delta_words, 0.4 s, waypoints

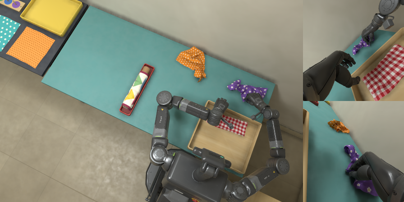R 662 1604 477, -12 95 28, -38 -30 87, 0, tips 14 38 126, 22 51 126, 3 49 127, -12 47 122, -28 49 109. L 445 1488 380, 8 99 11, -60 13 -79, 43, tips 15 -17 124, 21 -76 125, 4 -76 125, -13 -77 122, -28 -78 110. Base. Camera 1626, 1 96 28, 100 -1 0

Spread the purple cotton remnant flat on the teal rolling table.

R left 1 up 4 tipaway 0t502517494i498490496m501494497r500500500l500500500 L left 2 up 1 tipaway 0 open 1t500500500i500500500l500500500 B500500500
